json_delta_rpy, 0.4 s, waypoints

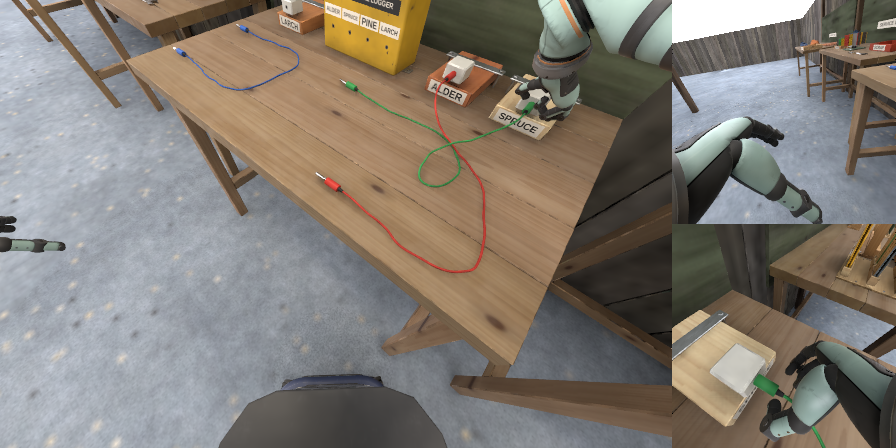R 687 -410 73, 58 -6 -81, -60 -71 -37, 23, tips 13 14 90, 14 64 91, 5 37 58. L 427 430 51, 54 -21 -81, -39 -92 -3, 81, tips 13 10 103, 18 -89 104, 3 -89 105. Base. Camera 249 -2 358, 52 -2 -85, -3 -100 1

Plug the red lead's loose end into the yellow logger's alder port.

{"right": {"position": {"x": -56.8, "y": 113.2, "z": 24.0}, "rotation": {"roll": -6.5, "pitch": 4.5, "yaw": 25.8}, "grip": 0.28, "thumb": {"thumb_x": 0.0, "thumb_y": -0.3, "thumb_z": 0.2}, "index": {"index_x": 0.1, "index_y": 0.7, "index_z": -0.2}, "middle": {"middle_x": 0.0, "middle_y": -1.0, "middle_z": 4.0}}, "left": {"position": {"x": -0.3, "y": 0.0, "z": 0.2}}, "base": {"forward": 0.1, "left": 0.0, "turn_left": 0.0}}
